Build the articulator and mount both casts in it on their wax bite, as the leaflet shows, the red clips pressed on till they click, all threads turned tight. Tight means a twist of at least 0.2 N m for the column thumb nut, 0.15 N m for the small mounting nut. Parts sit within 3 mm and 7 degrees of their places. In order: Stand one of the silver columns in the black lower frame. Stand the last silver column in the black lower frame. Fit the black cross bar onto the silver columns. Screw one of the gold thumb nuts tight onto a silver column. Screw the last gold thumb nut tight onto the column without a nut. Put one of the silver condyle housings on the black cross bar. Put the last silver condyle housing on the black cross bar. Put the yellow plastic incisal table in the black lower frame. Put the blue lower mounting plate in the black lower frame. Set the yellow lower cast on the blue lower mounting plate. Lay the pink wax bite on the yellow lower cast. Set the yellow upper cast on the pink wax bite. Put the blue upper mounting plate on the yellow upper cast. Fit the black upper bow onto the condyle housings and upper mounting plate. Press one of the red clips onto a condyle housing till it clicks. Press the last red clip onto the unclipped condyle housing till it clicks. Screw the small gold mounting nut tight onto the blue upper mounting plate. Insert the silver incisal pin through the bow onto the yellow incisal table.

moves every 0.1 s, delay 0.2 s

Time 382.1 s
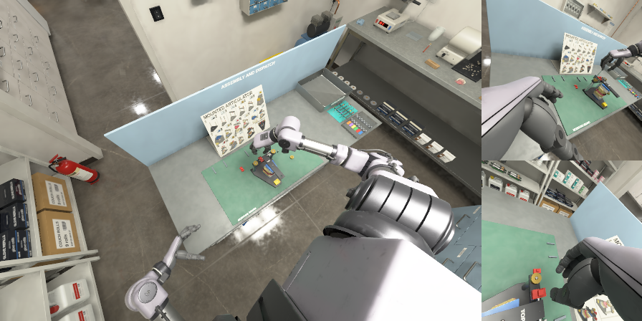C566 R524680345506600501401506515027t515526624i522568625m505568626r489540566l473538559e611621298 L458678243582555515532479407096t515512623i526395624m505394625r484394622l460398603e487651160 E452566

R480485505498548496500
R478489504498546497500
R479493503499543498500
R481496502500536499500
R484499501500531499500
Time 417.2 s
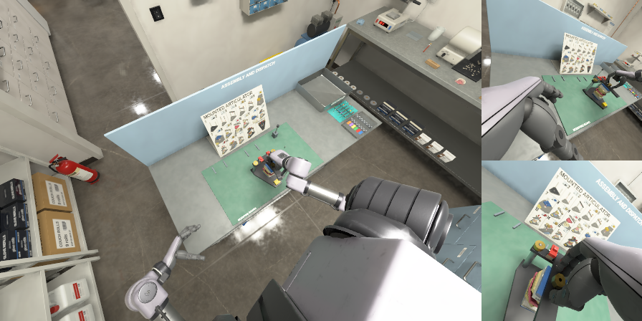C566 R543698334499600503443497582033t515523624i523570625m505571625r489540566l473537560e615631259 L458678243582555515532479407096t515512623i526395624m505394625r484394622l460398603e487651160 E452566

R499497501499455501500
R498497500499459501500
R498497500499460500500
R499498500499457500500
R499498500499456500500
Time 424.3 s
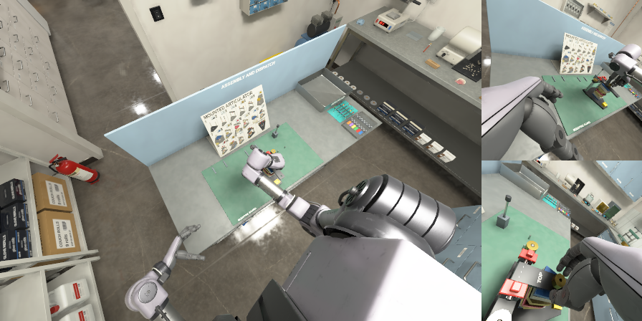C566 R543699334504600501594496534034t515523624i523571625m505571625r489541563l473538557e566652260 L458678243582555515532479407096t515512623i526395624m505394625r484394622l460398603e488651160 E452566

R500500500500494500500
R500499500500485500500
R500499499500469500500
R500499498500452501500
R500500497500443501500
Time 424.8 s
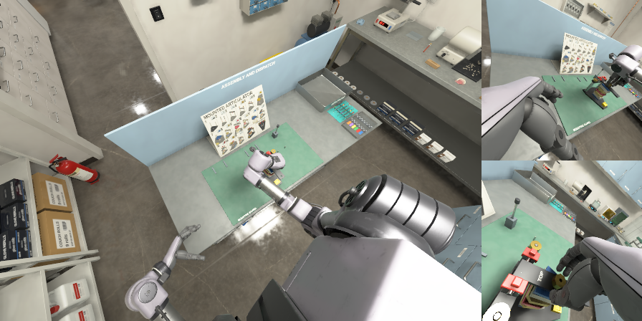C566 R543698335504600501588496548034t515523624i523571625m505571625r489540566l473538559e568652258 L458678243582555515532479407096t515512623i526395624m505394625r484394622l460398603e488651160 E452566

R501499497501440500500
R501499498501439501500
R501499498500439501500
R502499500500438501500
R502499501500440502500
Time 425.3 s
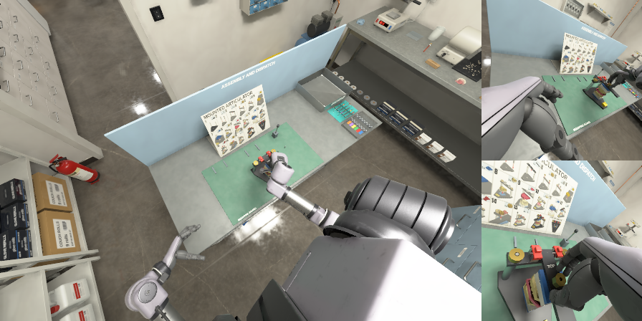C566 R543698334502600503516497599034t515523624i523571625m505571625r489540566l473538559e593644247 L458678243582555515532479407096t515512623i526395624m505394625r484394622l460398603e487651160 E452566

R502499502500443502500
R502499502499448501500
R500499502499452501500
R499497501499455501500
R498497500499458501500
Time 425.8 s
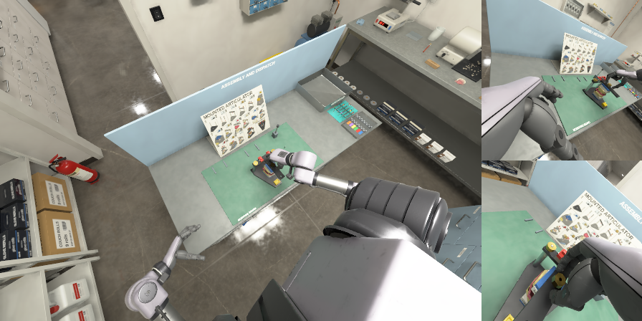C566 R543698334498600502418497557034t515523624i523571625m505571625r489540566l473538559e623622270 L458678243582555515532479407096t515512623i526395624m505394625r484394622l460398603e487651160 E452566

R498497499499459500500
R499498500499459500500
R500498500499457500500
R500499500499454500500
R500500500498446500500
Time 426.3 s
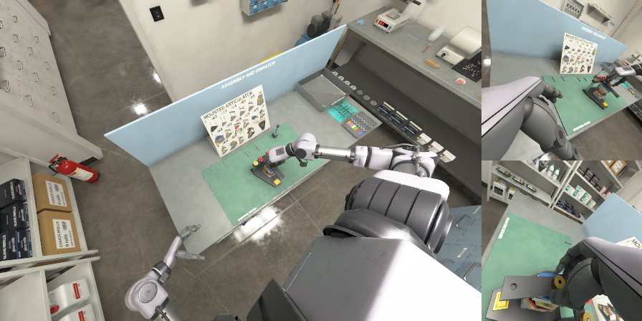C566 R543698334497600501401497486034t515523624i523571625m505571625r489540566l473538559e624608296 L458678243582555515532479407096t515512623i526395624m505394625r484394622l460398603e488651160 E452566

R501501501498441500500
R500500502498440500500
R500500502499444499500
R500501501499458499500
R501501500499474498500
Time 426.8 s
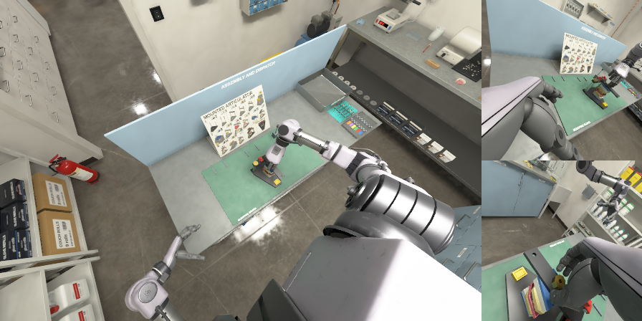C566 R543698334497600497456496410034t515523624i523571625m505571625r489540566l473538559e604625300 L458678243582555515532479408096t515512623i526395624m505394625r484394622l460398603e488651160 E452566

R501501500499488498500
hold
R500500500500499499500
hold
hold
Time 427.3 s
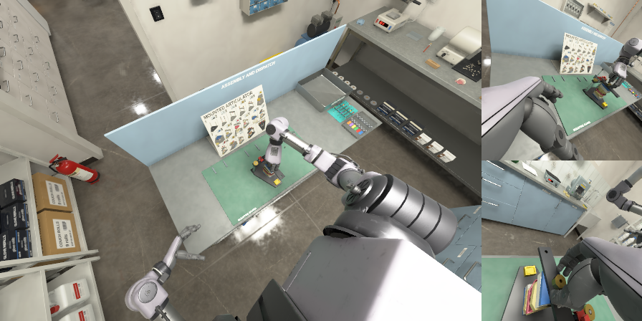C566 R544698334499600496487496401034t515523624i523571625m505571625r489540566l473538559e590635299 L458678243582555515532479407096t515512623i526395624m505394625r484394622l460398603e488651160 E452566

Rt500503500i500498500m500497500
Rt500507500i500495500m500493500
Rt500510500i499492500m500490500
Rt500505500i499490500m500495500
Rt500504500i500496500m500495500
Rt500499499i500496500m500500499
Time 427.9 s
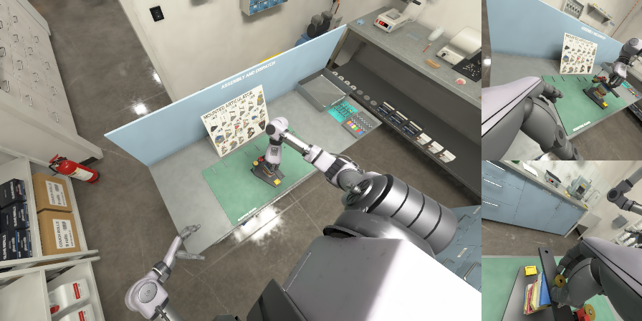C566 R544698334500600496487496401026t515527624i522568625m505567626r489540566l473538559e590635299 L458678243582555515532479407096t515512623i526395624m505394625r484394622l460398603e488651160 E452566

Rt501507498i500499499m500496498r500500499
Rt501514496i500496498m500494497r500500497l500500498
Rt502519495i500494498m500491497
Rr500500497l500500497
Rr500500497
Ri499493498m500490496l500500498
Rr500500497l500500498
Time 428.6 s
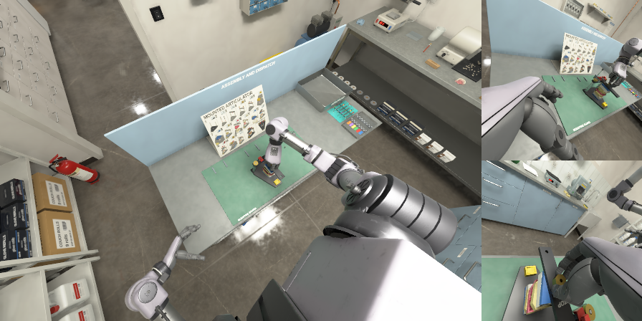C566 R544698335500600496487496401016t515532624i522562625m505563626r489540563l473538557e590635299 L458678243582555515532479407096t515512623i526395624m505394625r484394622l460398603e488651160 E452566

Rr500501497l500500498
R500500500500503500500
R500501500500511500500t501516495r500501497l500501498
R500501500500524500500
R500500499500542500500
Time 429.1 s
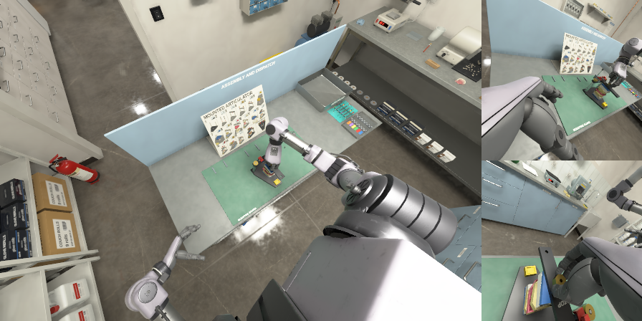C566 R543698334500600496486496401016t515532624i522562625m505563626r488541559l473538554e590635299 L458678243582555515532479407096t515512623i526395624m505394625r484394622l460398603e488651160 E452566

R500500498501555500500r500501499l500501498
R499500498500560501500
R498499498500558502500
R498498498500553501500
R496497498501547501500
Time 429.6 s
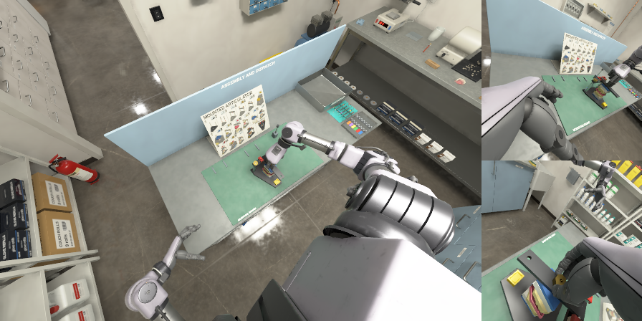C566 R543698334499600498430498428016t515532624i522562625m505563625r488542556l473539552e612619300 L458678243582555515532479407096t515512623i526395624m505394625r484394622l460398603e487651160 E452566

R496497499501545501500
R498498500501542502500
R499500500501542502500
R500501501501543501500
R501501501501546500500
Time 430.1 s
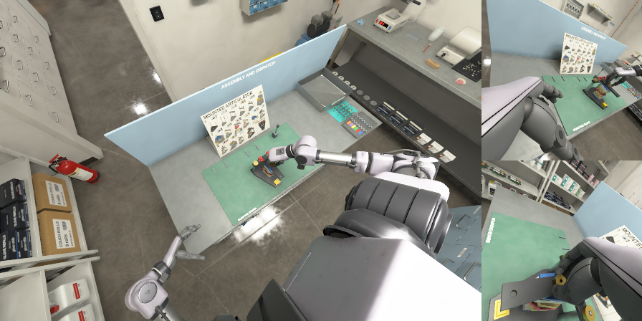C566 R542698334497600500401497517016t514531624i522561625m505563626r488542556l472539551e625610290 L458678243582555515532479407096t515512623i526395624m505394625r484394622l460398603e487651160 E452566

R501501502502549500500
R500502501502555499500
R499501500501559499500
R499501499501561499500
R500501500501561499500
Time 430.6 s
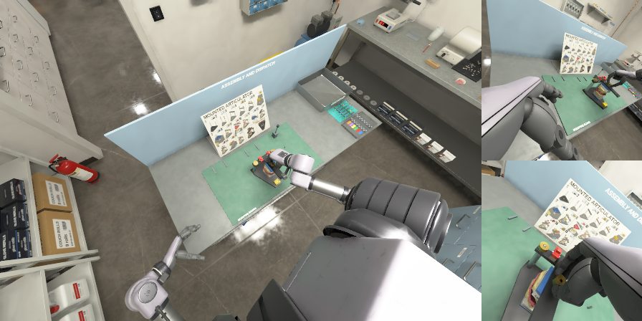C566 R543698334497600502438497579016t514531624i522562625m505563626r488542556l472539551e617630261 L458678243582555515532479408096t515512623i526395624m505394625r484394622l460398603e488651160 E452566

R500501500501561499500
R500501500500561499500
R500501501500562498500
R501501501499557498500
R501501500499543498500
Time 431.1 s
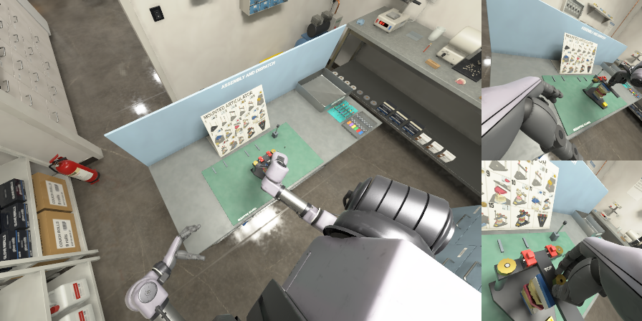C566 R543698335500600503549497587016t514532624i522562625m505563626r488542556l472539551e584648249 L458678243582555515532479408096t515512623i526395624m505394625r484394622l460398603e488651160 E452566

R502502500499528498500
R501502500500513499500
hold
hold
R501501499499500499500t503516495r500501500l500501500
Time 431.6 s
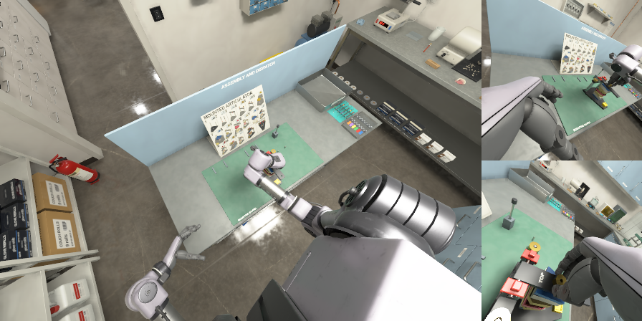C566 R543699335503600502592496540016t514531624i522561625m505563625r488542556l472539551e568652259 L458678243582555515532479407096t515512623i526395624m505394625r484394622l460398603e488651160 E452566

hold
hold
Rt502511497i500496499m500494498
Rt500503500i500499500m500499500
Rt499500500i500501500m500501500
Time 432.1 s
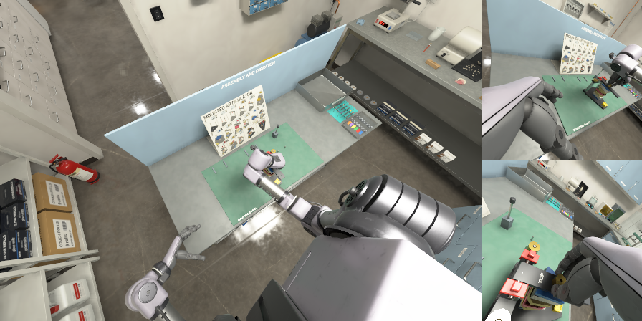C566 R543699335503600502592496538016t515531624i522561625m505563625r488543556l472540551e568652260 L458678243582555515532479407096t515512623i526395624m505394625r484394622l460398603e488651160 E452566

Rt499500500
Rt500500499i500501500m500501500
Rt500500499i500502500m500502500
Rt500497499i500504500m500504500
Rt500493500i501507500m500507500r500498504l500498503
Rt500493500m500505500r500497506l501498505
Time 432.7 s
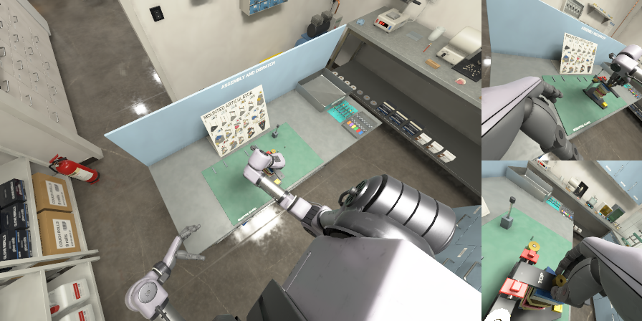C566 R543699335504600501592496538021t515528624i522563625m505565626r488543556l472540551e568652260 L458678243582555515532479407096t515512623i526395624m505394625r484394622l460398603e488651160 E452566

Ri500504500r500497507l501498506
Rt500499500i500502500r500499505l500499505
Rt500501500r500500504
Rl500500502
Rr500500502
